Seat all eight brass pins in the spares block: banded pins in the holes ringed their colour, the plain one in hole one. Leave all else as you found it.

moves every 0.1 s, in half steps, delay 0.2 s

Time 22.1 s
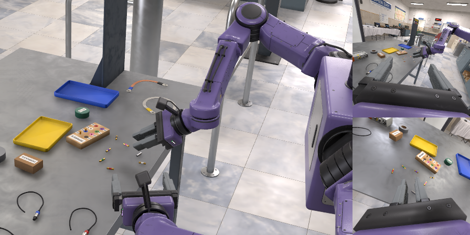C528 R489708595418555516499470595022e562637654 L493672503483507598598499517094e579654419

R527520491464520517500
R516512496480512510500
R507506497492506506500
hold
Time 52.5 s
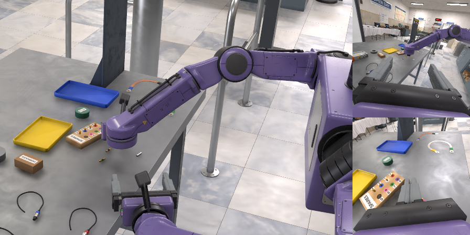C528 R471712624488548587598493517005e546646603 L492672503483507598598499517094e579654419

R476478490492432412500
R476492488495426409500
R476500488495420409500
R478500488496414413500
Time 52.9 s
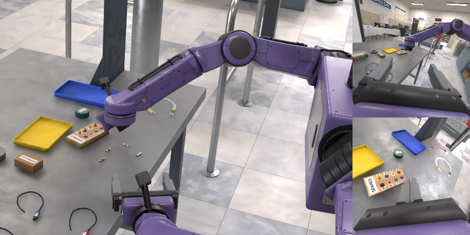C528 R467704622484560578565447554005e547636606 L492672503483507598598499517094e579654419

R478500489498410416500
R478500489499406420500
R478500488501404424500
R479500487502402428500
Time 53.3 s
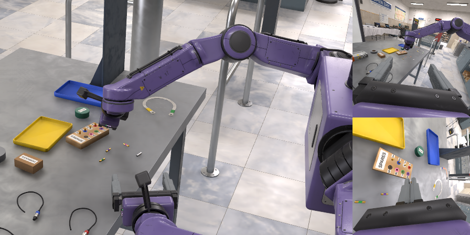C528 R463704620480570568501430572005e547634609 L492672503483507598598499517094e579654419

R479500487505398433500
R482500488506396437500
R483500490508394440500
R483500490508392445500
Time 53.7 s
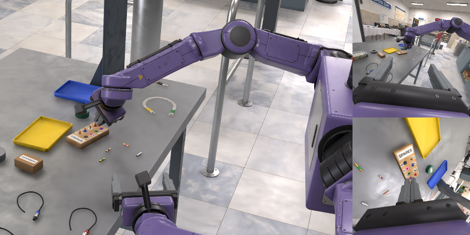C528 R459704617474580554425449541005e548633615 L492672503483507598598499517094e579654419

R482504492510390450500
R482510492511388454500
R484518494514390460500
R484520494512396467500
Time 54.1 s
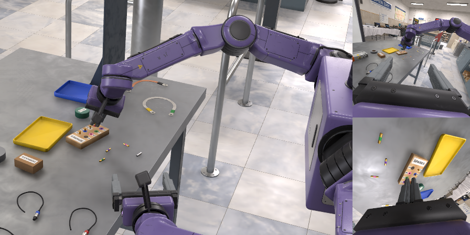C528 R456705615470587539406478475005e548633620 L492672503483507598598499517094e579654419

R487520495512410476500
R488516496510428483500
R492512497506450489500
R496506500504470494500
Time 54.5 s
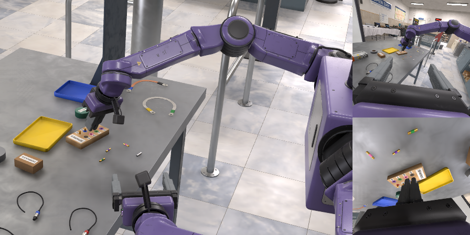C528 R453709614466590526434497425005e549635625 L492672503483507598598499517094e579654419

hold
hold
hold
hold
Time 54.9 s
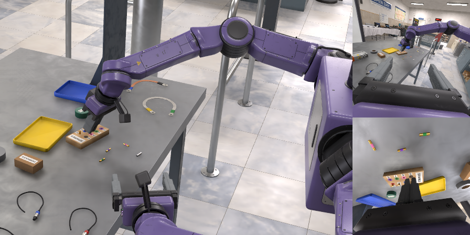C528 R453710614465591523444500417005e549636626 L492672503483507598598499517094e579654419

R500500500
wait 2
R500506500
R500514500
R500518500
R500518500
R500514500
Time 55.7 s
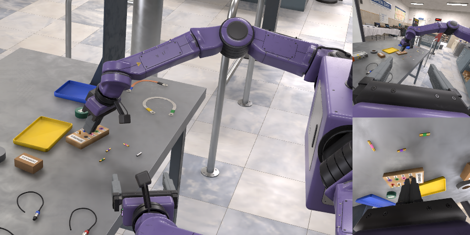C528 R453711614465591523444500417005e548637625 L492672503483507598598499517094e579654419

R500512500
R500508500
R500506500
R500506500
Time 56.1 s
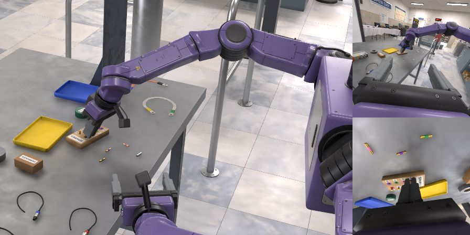C528 R453714614465591524444500417005e548639625 L492672503483507598598499517094e579654419

R500506500
R500506500
R500504500
hold
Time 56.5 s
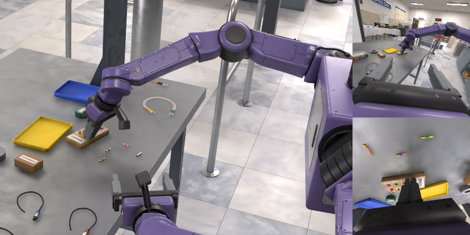C528 R453715614465591524444500417005e548639625 L492672503483507598598499517094e579654419

hold
hold
R501500502500500500509
hold
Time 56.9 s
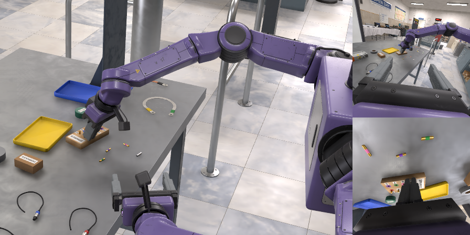C528 R453715614465591524444500417005e548639625 L492672503483507598598499517094e579654419

hold
hold
R500494500
R500488500
R502478499498502501500
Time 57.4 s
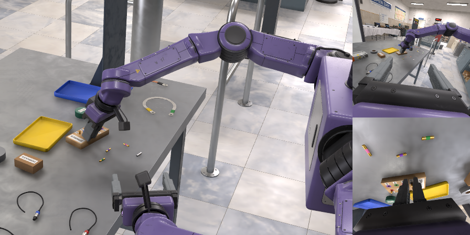C528 R453715614465591524444500417014e548639625 L492672503483507598598499517094e579654419

R504468498497510503500
R509466496494526511508
R515472494488548522500e512456508
R522484491480570534500
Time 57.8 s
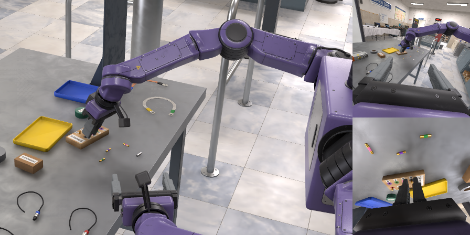C528 R453711614465590524441498419014e549636626 L492672503483507598598499517094e579654419

R527492491471588545500
R530498490465596551500
R531498491460598555500
R531496496458596556500
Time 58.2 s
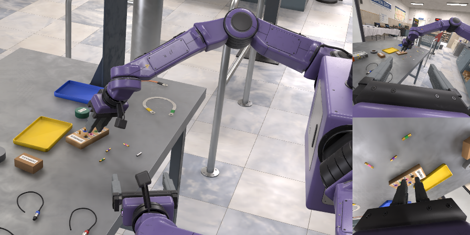C528 R457708612457585530415472455022e552627628 L492672503483507598598499517094e579654419

R530492499455594560500
R532492498452590561500
R534492499449588565500
R536492503448584567500
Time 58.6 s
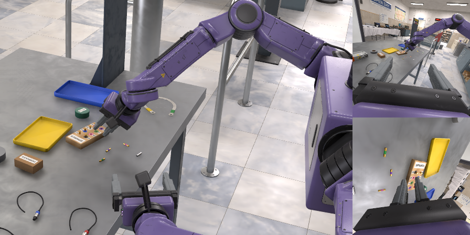C528 R462707611448577537420441512022e553624629 L492672503483507598598499517094e579654419

R537492506446582568500
R541496505442578569500
R544504506439576573500
R544514506439570573500
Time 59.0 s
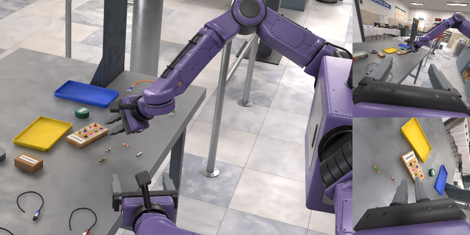C528 R469706612439565544479432570022e556621633 L492672503483507598598499517094e579654419

R544524508441564572500
R539528505446554563500
R535528505453544554500
R526522505467532540500
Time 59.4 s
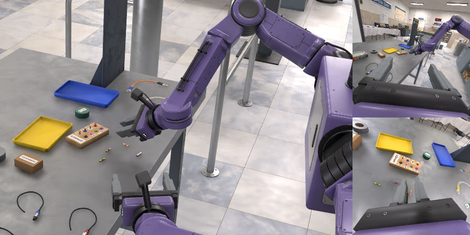C528 R477707613432555549532463587022e555625637 L493672503483507598598499517094e579654419

R519514503478520526500
R511510500488510514500
R504504500
hold
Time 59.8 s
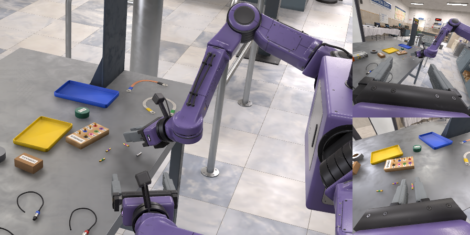C528 R482712614429547552558497582022e554630638 L492672503483507598598499517094e579654419

hold
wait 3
R494506502
R492514506
R488522507
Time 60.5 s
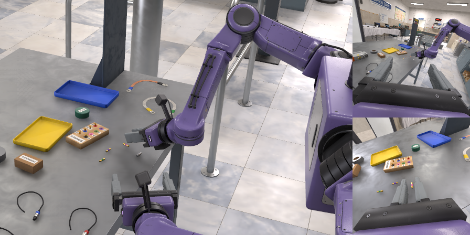C528 R482712614429547552559500581022e554631638 L492672503483507598598499517094e579654419

R488524507500498500500
R490522506
R497518503
R498512501
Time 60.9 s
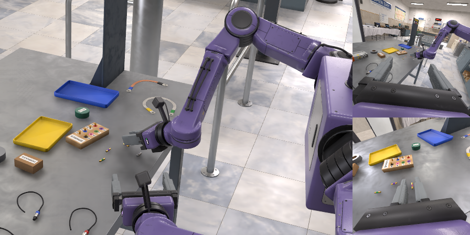C528 R480716615429547552559500581022e553634638 L492672503483507598598499517094e579654419

R500508500
hold
hold
hold
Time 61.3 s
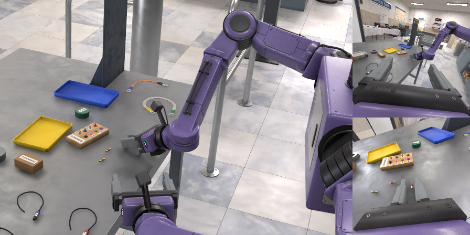C528 R480718615428547552559500581022e553635638 L492672503483507598598499517094e579654419

R502500499500500500478
hold
hold
hold
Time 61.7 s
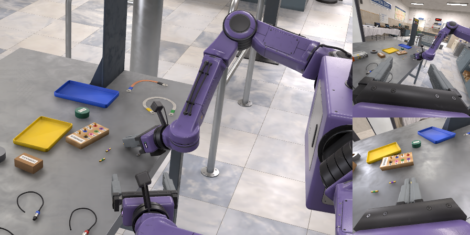C528 R480718615428547552558500581004e553635638 L492672503483507598598499517094e579654419

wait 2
R500486500
R498470501503498497500
R494444500514490486500
R487432501525480470500
R479438502541464453500
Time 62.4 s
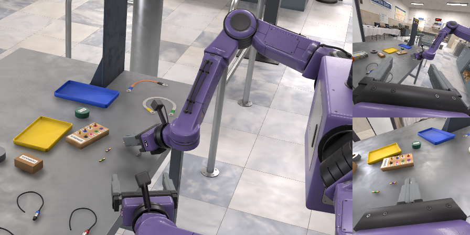C528 R480716615428547552558499581004e553634639 L492672503483507598598499517094e579654419

R471456503554448437500
R467476503563436426500
R466490501566428423500
R466498501564424424500
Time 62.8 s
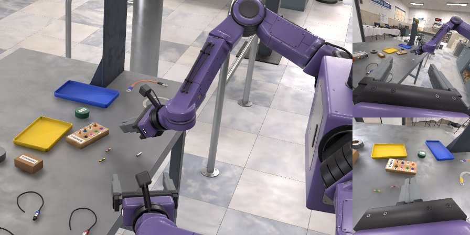C528 R476705615432554549536466587004e557624639 L493672503483507598598499517094e579654419

R467498503562420425500
R467500505558416426500
R469500504555410430500
R469500504552406433500
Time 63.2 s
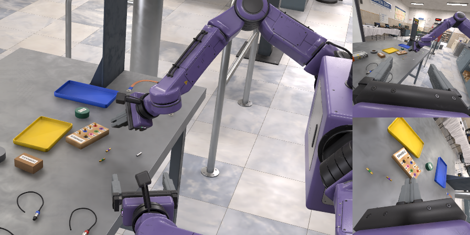C528 R469704616441568543462429560004e557619633 L492672503483507598598499517094e579654419

R470500506550404434500
R470504506548402437500
R470510506544398439500
R472518505539398443500
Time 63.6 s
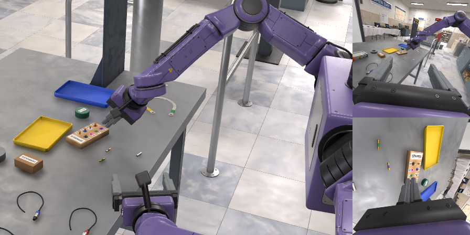C528 R463704617450579535415447499004e555620631 L493672503483507598598499517094e579654419

R473520507535402449500
R477520507528416458500
R483516507522432469500
R489510505513454479500
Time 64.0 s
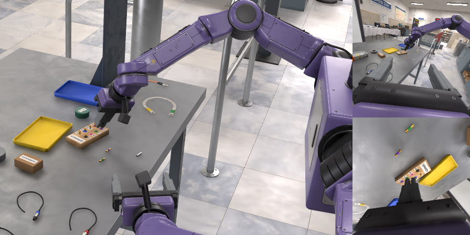C528 R458707618460588527424485437004e552628630 L492672503483507598598499517094e579654419

R492504501508472488500
R496502502504486494500
hold
hold
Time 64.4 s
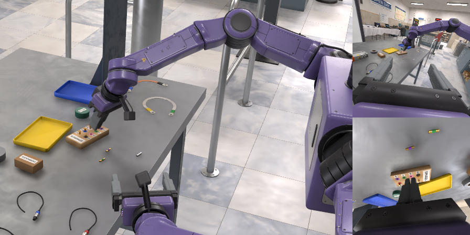C528 R456709618465591524443500418004e551632629 L492672503483507598598499517094e579654419

hold
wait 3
R500506500
R502514499
R502520499
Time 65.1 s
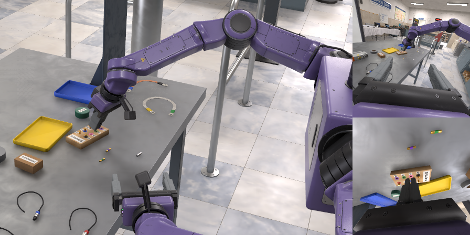C528 R456710619465591524444500417004e551632629 L492672503483507598598499517094e579654419

R500520500
R500516500
R500510500
R500506500
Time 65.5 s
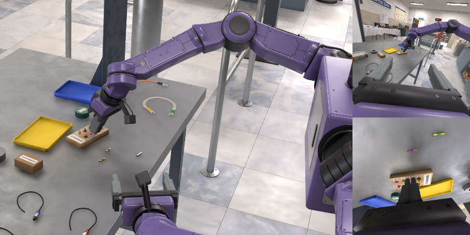C528 R456713618465591524444500417004e550634629 L492672503483507598598499517094e579654419

R500506500
hold
R501506502
R501506502
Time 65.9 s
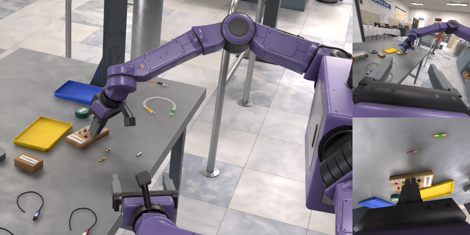C528 R456714618465591524444500417004e550634629 L492672503483507598598499517094e579654419

hold
R500504500
hold
hold
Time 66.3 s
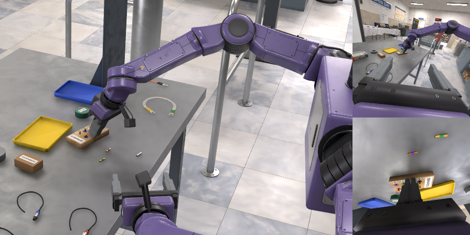C528 R456715619465591524444500417004e550635629 L492672503483507598598499517094e579654419

R500500500500500500510
hold
R500500500
R500492500
R502484499498500501500
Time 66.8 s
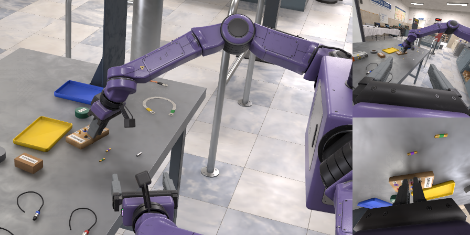C528 R456715618465591524444500417014e550635629 L492672503483507598598499517094e579654419

R503472497494504502500
R505464491485512506508
R507466480466526512500
R512474467444542517500
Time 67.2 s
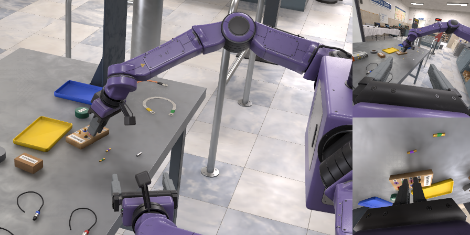C528 R456712618465591522443498418016e551632631 L492672503483507598598499517094e579654419

R517484456423556517500
R519488451409566516500
R521490450400570509500
R521492450397568502500
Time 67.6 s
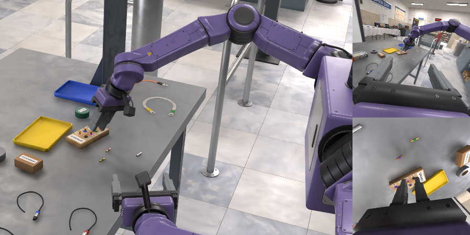C528 R458708613460591504428471437022e555630639 L492672503483507598598499517094e579654419

R519498453393566492500
R520504455392562486500e541574567
R521516461394554479500e538588556
R519522466399546477500
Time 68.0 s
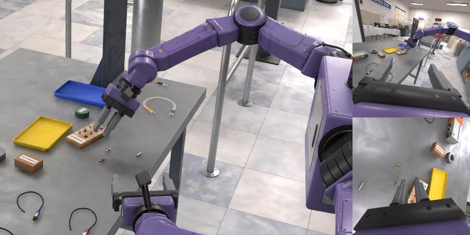C528 R462706603451581467414449502022e562638654 L493672503483507598598499517094e579654419

R515526474414536475500
R511524480431526479500
R510518487453516485500
R506512493472510490500
